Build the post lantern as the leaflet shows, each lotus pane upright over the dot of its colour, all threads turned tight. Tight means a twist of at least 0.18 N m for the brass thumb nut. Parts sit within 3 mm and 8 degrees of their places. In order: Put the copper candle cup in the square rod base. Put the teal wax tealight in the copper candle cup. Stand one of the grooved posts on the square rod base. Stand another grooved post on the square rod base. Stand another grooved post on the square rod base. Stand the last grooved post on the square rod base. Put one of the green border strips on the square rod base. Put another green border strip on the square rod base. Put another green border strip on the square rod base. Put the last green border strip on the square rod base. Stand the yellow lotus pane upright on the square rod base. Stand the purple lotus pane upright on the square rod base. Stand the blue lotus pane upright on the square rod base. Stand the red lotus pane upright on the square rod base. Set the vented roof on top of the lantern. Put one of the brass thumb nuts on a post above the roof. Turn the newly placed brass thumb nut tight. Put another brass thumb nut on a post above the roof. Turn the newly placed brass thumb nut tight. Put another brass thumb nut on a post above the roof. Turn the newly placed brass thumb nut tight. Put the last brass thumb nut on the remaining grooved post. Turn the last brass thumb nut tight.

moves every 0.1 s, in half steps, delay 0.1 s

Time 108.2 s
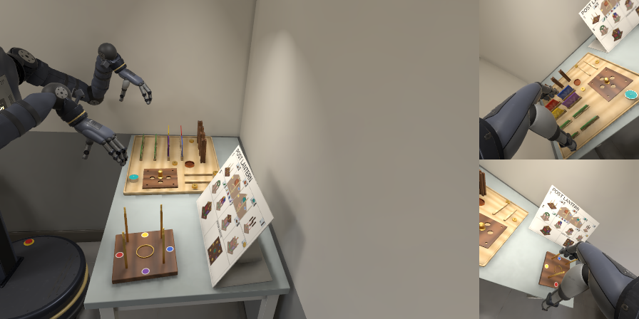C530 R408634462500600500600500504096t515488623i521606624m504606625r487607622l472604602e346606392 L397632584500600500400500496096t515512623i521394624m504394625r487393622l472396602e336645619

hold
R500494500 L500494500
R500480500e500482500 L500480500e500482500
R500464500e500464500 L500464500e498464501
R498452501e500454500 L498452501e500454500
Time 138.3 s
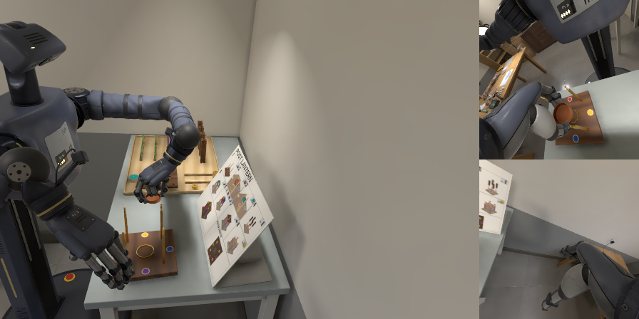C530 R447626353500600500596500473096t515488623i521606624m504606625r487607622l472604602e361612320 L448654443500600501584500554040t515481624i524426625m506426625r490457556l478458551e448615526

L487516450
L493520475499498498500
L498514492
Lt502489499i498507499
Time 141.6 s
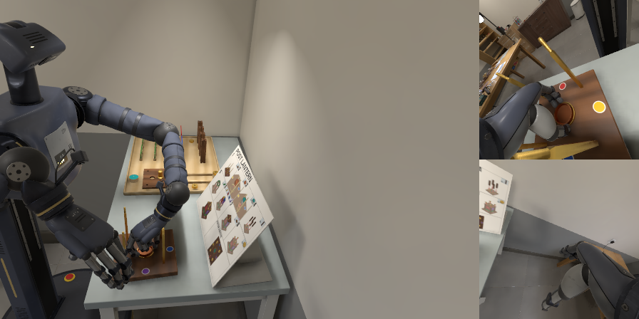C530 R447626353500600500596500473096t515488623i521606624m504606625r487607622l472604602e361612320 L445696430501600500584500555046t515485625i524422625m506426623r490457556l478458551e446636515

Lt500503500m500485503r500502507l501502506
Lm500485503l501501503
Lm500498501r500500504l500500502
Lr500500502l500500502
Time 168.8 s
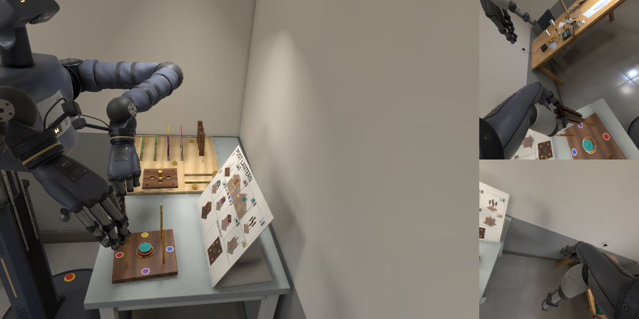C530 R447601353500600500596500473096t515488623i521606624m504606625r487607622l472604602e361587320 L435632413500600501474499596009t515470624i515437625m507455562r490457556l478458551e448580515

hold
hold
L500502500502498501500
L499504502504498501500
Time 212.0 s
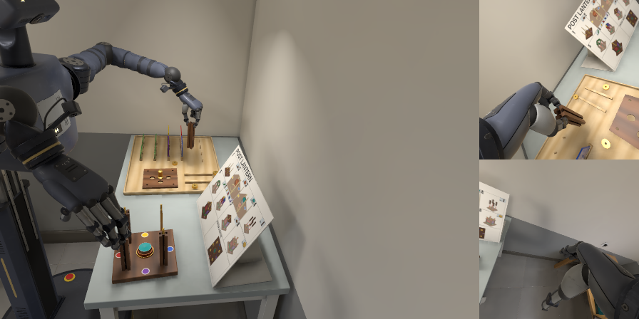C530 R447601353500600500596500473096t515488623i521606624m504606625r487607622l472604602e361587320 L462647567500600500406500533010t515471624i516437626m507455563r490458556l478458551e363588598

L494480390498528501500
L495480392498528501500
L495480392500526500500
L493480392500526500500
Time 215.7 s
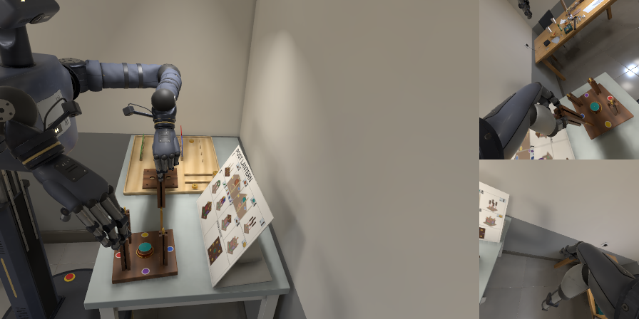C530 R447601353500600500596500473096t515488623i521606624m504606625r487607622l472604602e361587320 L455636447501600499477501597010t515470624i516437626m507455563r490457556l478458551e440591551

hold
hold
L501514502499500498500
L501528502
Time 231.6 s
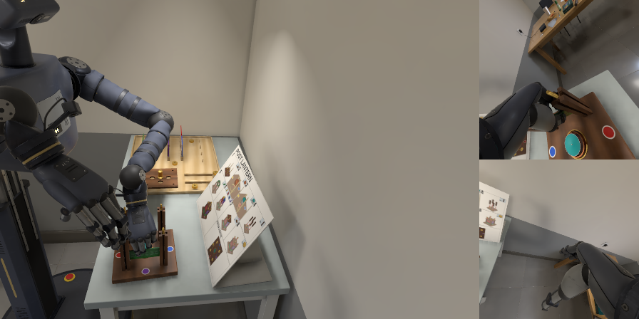C530 R447601353500600500596500473096t515488623i521606624m504606625r487607622l472604602e361587320 L445684416506600503464500593000t515461624i516446625m506456568r490459561l479460555e440627517

L501526502
L499518502t501497499
L501510502t500499500i500501500
Lt500501500i500499500
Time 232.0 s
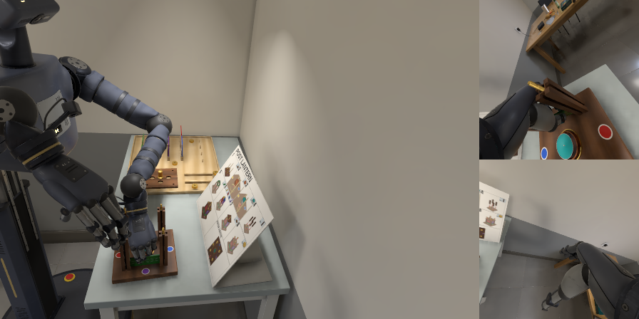C530 R447601353500600500596500473096t515488623i521606624m504606625r487607622l472604602e361587320 L445692416506600503464500593000t515461624i516446625m506456568r490459561l479460555e438629517

Lt500502500i500498500
Lt500504500i500497500
Lt500505500i499495500
Li499494500m500500502r500500502l500500502
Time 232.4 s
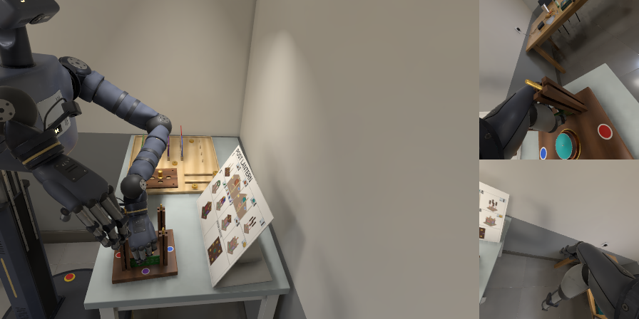C530 R447601353500600500596500473096t515488623i521606624m504606625r487607622l472604602e361587320 L445693416506600503464500593000t515463624i516444625m506456568r490459561l479460555e438629517

Lt500503500r500501503l500501503
Lm500500502r500501504
Lm500500502l500501503
Lm500500502
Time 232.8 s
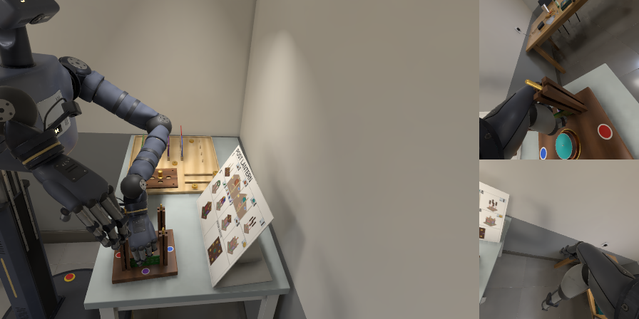C530 R447601353500600500596500473096t515488623i521606624m504606625r487607622l472604602e361587320 L445693416506600502464500593005t514468624i515439625m506456570r491460564l479461557e438629517

Lm500500502r500500501
Lm500500502
Lm500500502
hold
L500496500
L500476500
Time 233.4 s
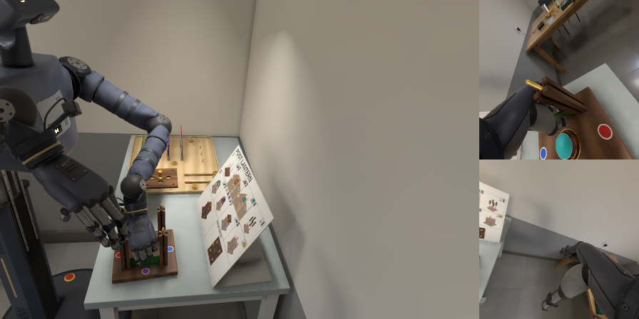C530 R447601353500600500596500473096t515488623i521606624m504606625r487607622l472604602e361587320 L445693416506600503464500593006t514468624i515438625m507457574r491460565l478461559e438629517

L500452500
L500430500
L500418500
L500412500e521450503
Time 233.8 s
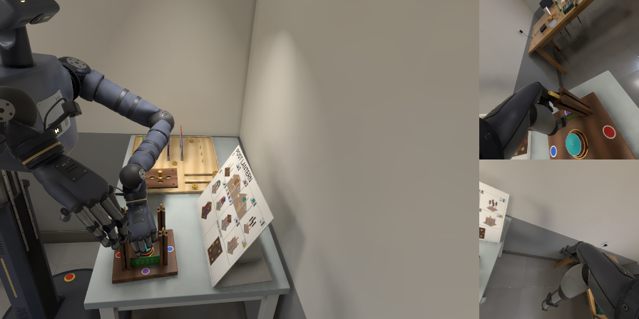C530 R447601353500600500596500473096t515488623i521606624m504606625r487607622l472604602e361587320 L445681416506600502464500593006t514468624i515438625m507456574r491460565l478461559e440625518

L500412500501500502500t501503500i500498500e521446501
L500416500e518450499
L499424504e515454502
L501438520e509466518
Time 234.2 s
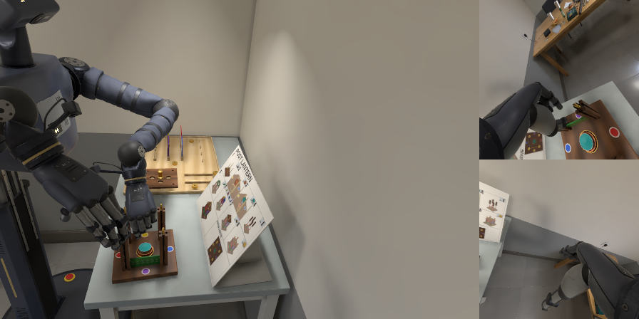C530 R447601353500600500596500473096t515488623i521606624m504606625r487607622l472604602e361587320 L445663416506600502464500593009t515470624i515436625m507456574r491460565l478461559e444615518

L502456541e504476540
L504476571e496486573
L504488596e488490596
L503498609e477492609
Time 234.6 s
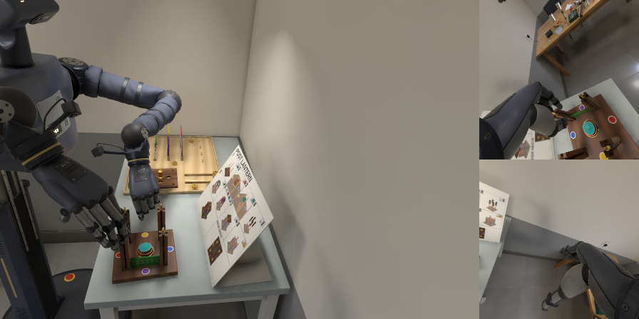C530 R447601353500600500596500473096t515488623i521606624m504606625r487607622l472604602e361587320 L445654428506600502464500593010t515471624i515436625m507456574r491460565l478461559e445609527

L499506610e467494612
L497510608e458494608
L497512606e449492606
L495512607
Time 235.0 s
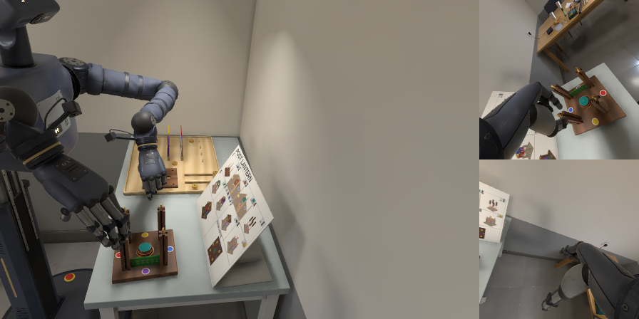C530 R447601353500600500596500473096t515488623i521606624m504606625r487607622l472604602e361587320 L445655449506600502464500593010t515471624i515436625m507456574r491460565l478461559e438608551

L493512607
L493514607
L490514606
L488514604
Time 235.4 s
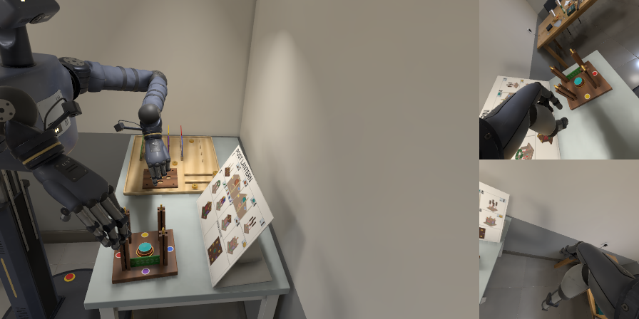C530 R447601353500600500596500473096t515488623i521606624m504606625r487607622l472604602e361587320 L444658475506600502464500593010t515471624i515436625m507456574r491460565l478461559e423605573

L486514605
L484514605
L484514605500498500500
L481512604500490500500
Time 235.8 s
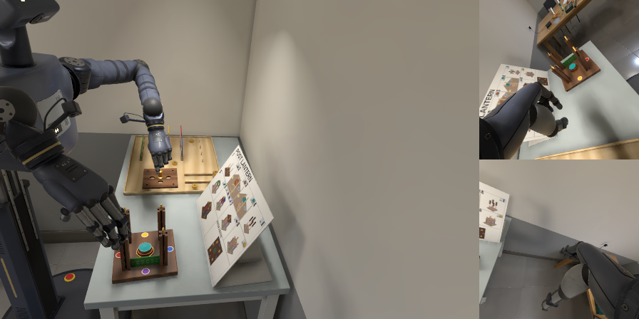C530 R447601353500600500596500473096t515488623i521606624m504606625r487607622l472604602e361587320 L440661498506600502464500593010t515471624i515436625m507456574r491460565l478461559e400600590

L478512605501480502500
L475512604501472502500
L475512604501470502500
L471510603499468502500
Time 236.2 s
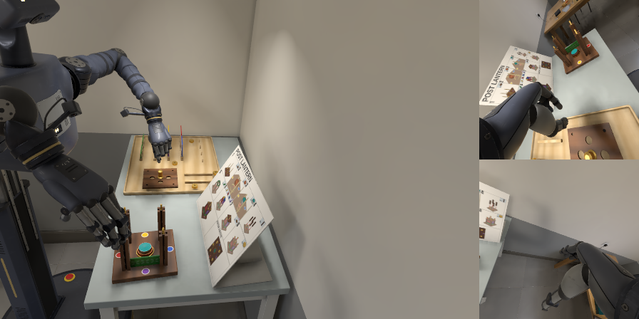C530 R447601353500600500596500473096t515488623i521606624m504606625r487607622l472604602e361587320 L435664520505600503449500586010t515471624i515436625m507456574r491460565l478461559e375593597

L471510603499466502500e394464497
L469510603501464502500e396468490
L466510602501464502500
L463510598501464502500
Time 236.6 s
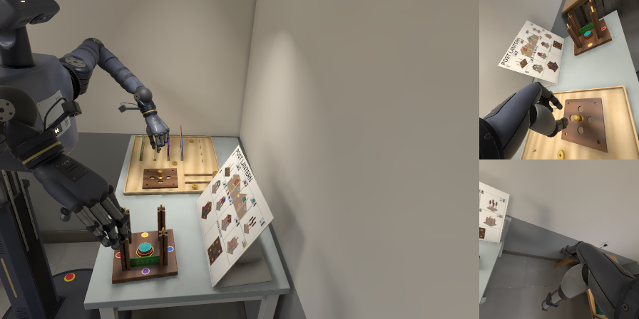C530 R447601353500600500596500473096t515488623i521606624m504606625r487607622l472604602e361587320 L428666543503600503429500570010t515471624i515436625m507456574r491460565l478461559e352585597

L463512596501464502500
L461510597498462501500e431478472
L461510597498462501500e435486471
L459512595500464500500
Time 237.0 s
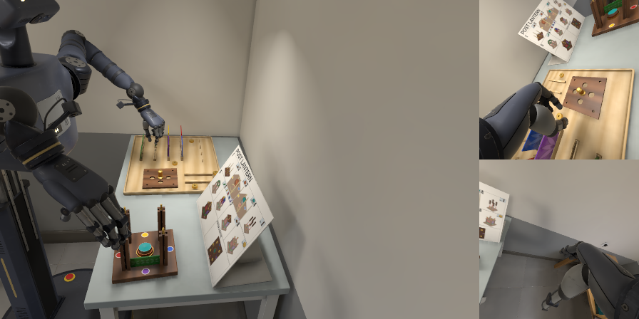C530 R447601353500600500596500473096t515488623i521606624m504606625r487607622l472604602e361587320 L420668564501600502412500547010t515471624i515436625m507456574r491460565l478461559e336578591

L457514596501464502500
L457514596498464501500
L457518596498464501500
L454522594500464500500
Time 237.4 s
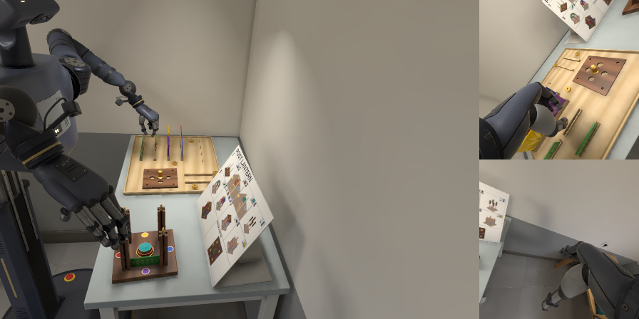C530 R447601353500600500596500473096t515488623i521606624m504606625r487607622l472604602e361587320 L411671585501600501402500522010t515471624i515436625m507456574r491460565l478461559e324577586

L452526593500466500500
L453532591498466501500
L454540584499468502500
L464548567501474502500
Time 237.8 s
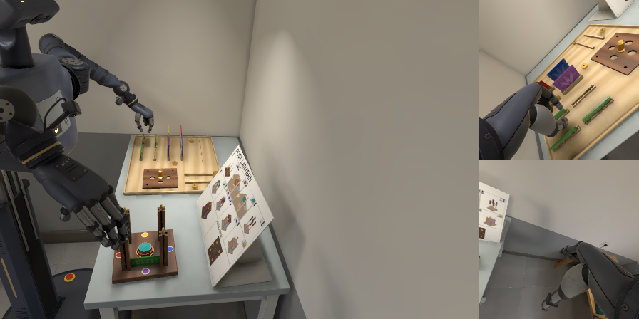C530 R447601353500600500596500473096t515488623i521606624m504606625r487607622l472604602e361587320 L400678605500600500400500496010t515471624i515436625m507456574r491460565l478461559e317582582

L473552548502480499500
L486544526500486500500
L495530512500490500500
L499514502
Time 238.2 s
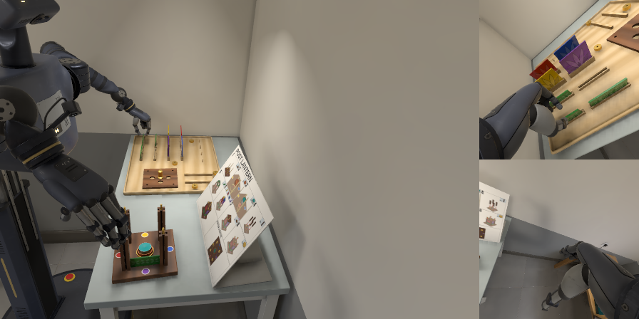C530 R447601353500600500596500473096t515488623i521606624m504606625r487607622l472604602e361587320 L395688614500600499402500482010t515471624i515436625m507456574r491460565l478461559e317590582

L498504501
hold
hold
hold
L499512498
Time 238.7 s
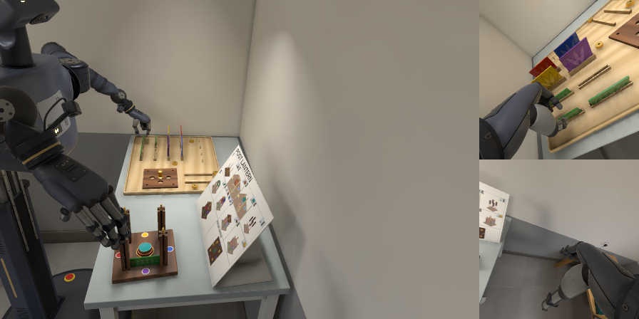C530 R447601353500600500596500473096t515488623i521606624m504606625r487607622l472604602e361587320 L395689614500600500402500481010t515471624i515436625m507456574r491460565l478461559e318590582

L499522496
L499524498502500501500
L498524501t500497500i500502500
L500520500i500504499
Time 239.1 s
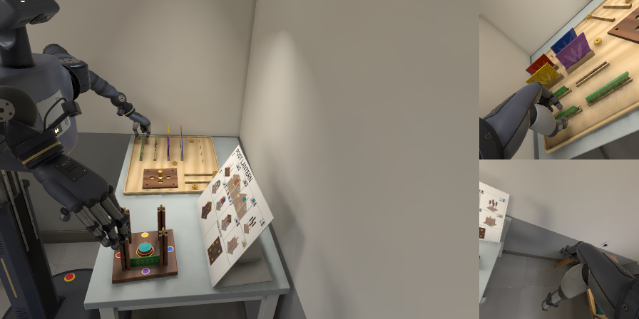C530 R447601353500600500596500473096t515488623i521606624m504606625r487607622l472604602e361587320 L395693614499600500402499481010t515471624i515436625m507456574r491460565l478461559e318592583

L500514500i500502500
L500508500t500498499i500503499
Lt500497499i501503499m500500498r499499498l501500498
L500500500t499500500i500501500m499500500r499500500l501500500
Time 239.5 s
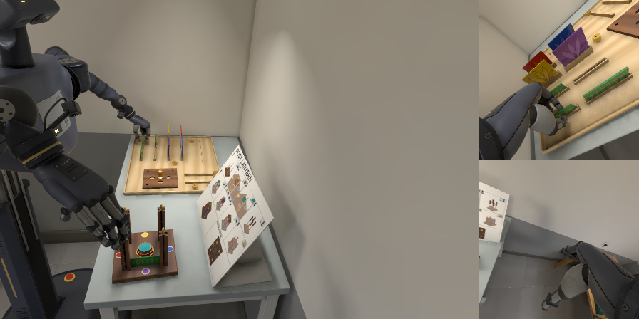C530 R447601353500600500596500473096t515488623i521606624m504606625r487607622l472604602e361587320 L395696614499600501402500481005t516467624i516440625m507456574r491460565l478461559e319594583

Lt500498500i500502500m500500499r500500499l500500499
Lt500499501i500501501m500500502r500500502l500500501
Lt500498501i500503501m500500501
Lt500498501i500503501
Lt500496500i501505500
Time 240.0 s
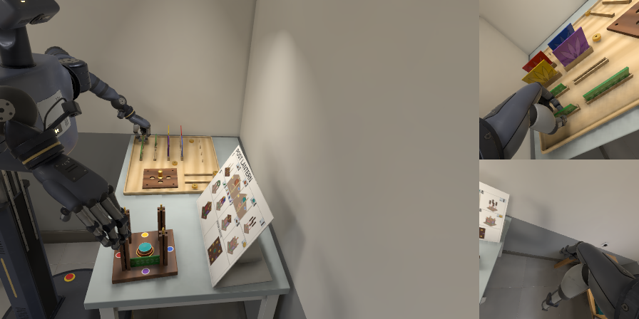C530 R447601353500600500596500473096t515488623i521606624m504606625r487607622l472604602e361587320 L395696614499600501402500481002t515466624i516442626m506456574r490460566l479461559e319595583

Lt500495500i501506500
Lt500495500
Lt500499499i500502499
Lt500496498i500505498m500500498r500500498l500500499
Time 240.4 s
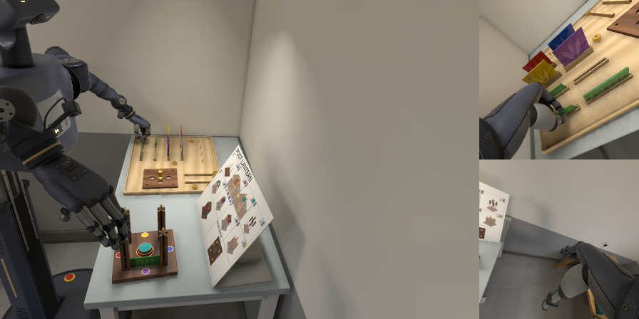C530 R447601353500600500596500473096t515488623i521606624m504606625r487607622l472604602e361587320 L395696614499600501402500481000t515462625i517446626m506456574r490460566l479461559e319594583

Lm500500497r500500497l500500498
Lt500495499i501506499m500500497l501500497
L500496500m500500497r500500497
L500474500i501506498m500500497l501499498
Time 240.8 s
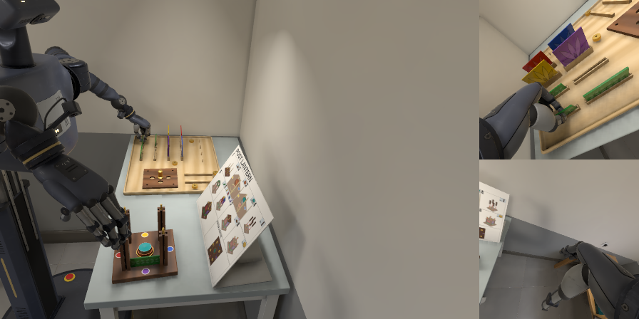C530 R447601353500600500596500473096t515488623i521606624m504606625r487607622l472604602e361587320 L395696614499600501402500481000t515462624i516446626m506456571r490460564l479461558e319595583

L501450496500504500500r500499498
L506426484500518500500
L514412467498530501500
L521418447498536501500
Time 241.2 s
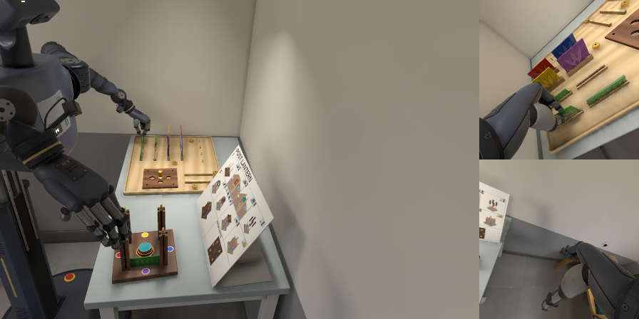C530 R447601354500600500596500473096t515488623i521606624m504606625r487607622l472604602e361587320 L395686612500600501401500486000t515462625i516447626m506456569r490459561l479460556e316589582

L528434433500538500500
L532450424500540500500
L533462421498540501500
L533470419498538501500
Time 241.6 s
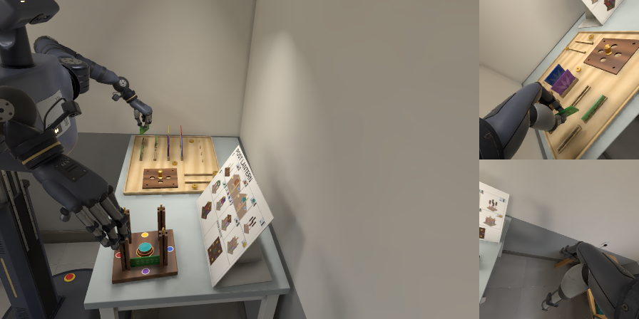C530 R447601353500600500596500473096t515488623i521606624m504606625r487607622l472604602e361587320 L401671599499600501401499514000t515462625i516447626m506456569r490459561l479460556e314584579

L529474420498538499500
L529478420498538499500
L529480420500538500500
L527484421500538500500
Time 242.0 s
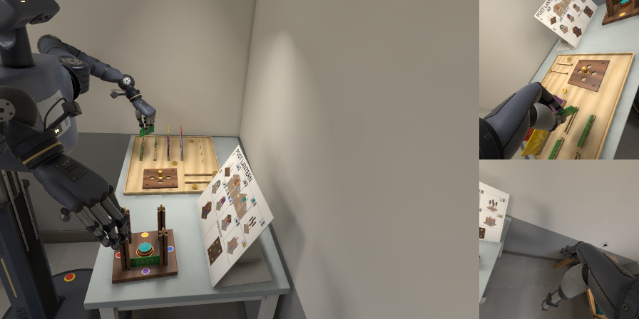C530 R447601353500600500596500473096t515488623i521606624m504606625r487607622l472604602e361587320 L408665581500600500409500542000t515462625i516447626m506456569r490459561l479460556e317583582

L526486423498538501500
L526486423498538501500
L524488424498538501500
L522488424500538500500
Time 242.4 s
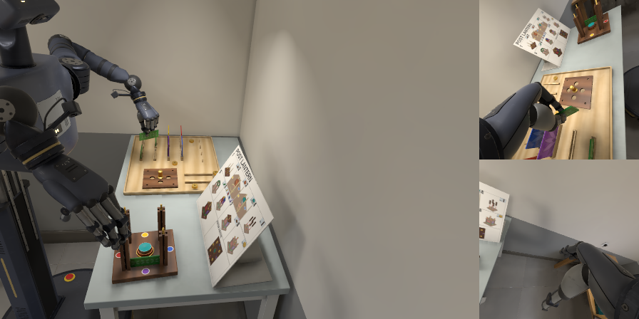C530 R447601353500600500596500473096t515488623i521606624m504606625r487607622l472604602e361587320 L413662564500600500425499566000t515462625i516447626m506456569r490459561l479460556e325583587

L522488424500538500500
L522490424498538501500t502495499l500500499
L522492424498538501500
L520492427500538500500
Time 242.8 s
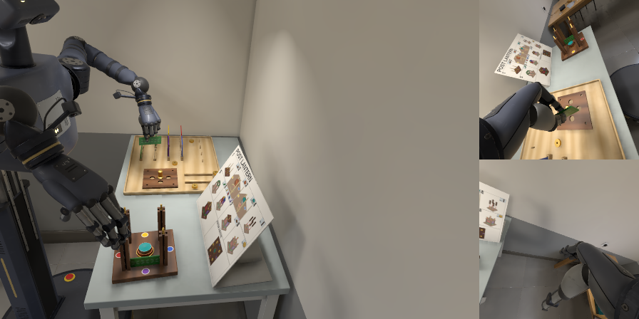C530 R447601353500600500596500473096t515488623i521606624m504606625r487607622l472604602e361587320 L418659547499600500447499585000t515462625i516447626m506456569r490459561l479460555e338584593

L518490425500538500500
L517490423498538499500
L518492425498538499500
L516492426500536500500
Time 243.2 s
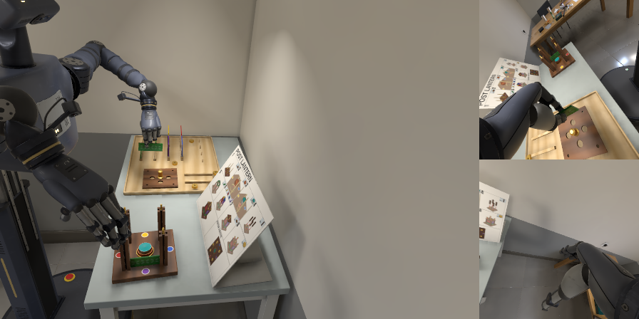C530 R447601353500600500596500473096t515488623i521606624m504606625r487607622l472604602e361587320 L422657531500600500474500597000t515462625i516447626m506456569r490459561l479460555e356588597

L513492424500536500500
L513492422498538501500
L513490422498538501500e612514479
L511492423500538500500e614506470
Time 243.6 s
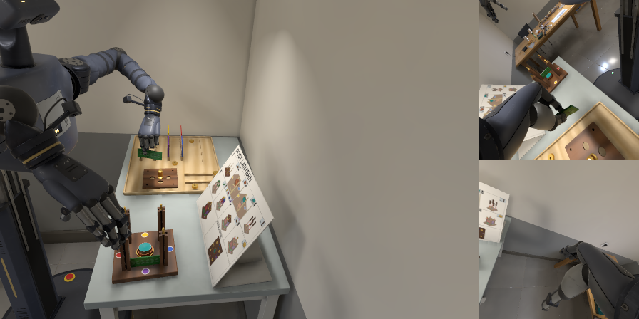C530 R447601353500600500596500473096t515488623i521606624m504606625r487607622l472604602e361587320 L426656514500600500502500600000t515462625i516447626m506456569r490459561l479460555e379592597

L511492423499538498500
L509492423500538500500
L509490421498538501500
L508492419498538501500
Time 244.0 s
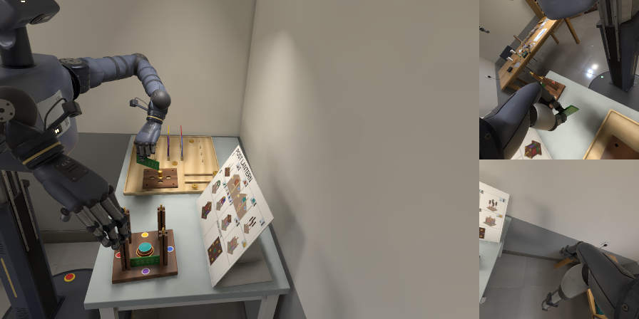C530 R447601353500600500596500473096t515488623i521606624m504606625r487607622l472604602e361587320 L428654498500600500531500595000t515462625i516447626m506456569r490459561l479460555e403594589

L508492417500538500500
L505492416499536498500e591502419
L505492416499536498500e583500412
L505492414500538500500e578506401
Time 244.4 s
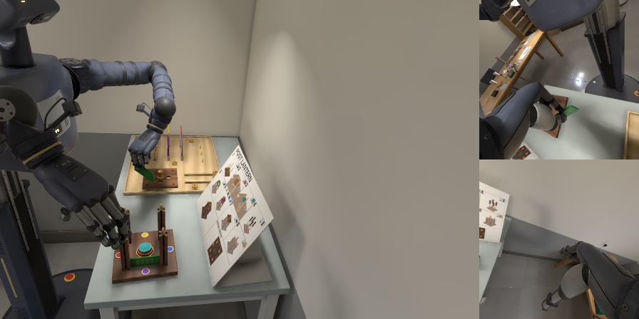C530 R447601353500600500596500473096t515488623i521606624m504606625r487607622l472604602e361587320 L430653482499600500554500584000t515462625i516447626m506456569r490459561l479460555e425596573

L504492412498538501500e569508393
L504494410498538501500e560506389
L501496409500538500500t501494498i501505499e551506386
L501498407499538498500e542504382
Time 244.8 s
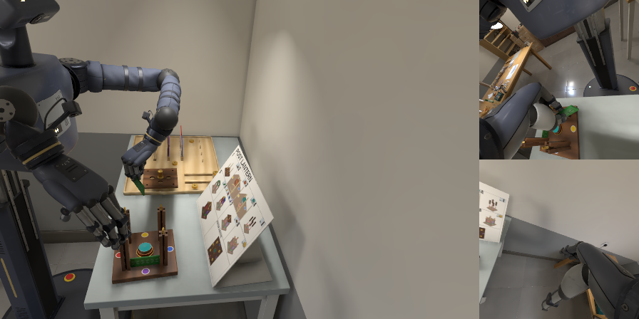C530 R447601353500600500596500473096t515488623i521606624m504606625r487607622l472604602e361587320 L431651460499600500578501563000t516462625i516447626m506456569r490459561l479460555e440597550

L500498403499536498500e532502376
L498504405500534500500e520506379
L498510414498532501500e509512384
L498522436498524499500e501516415
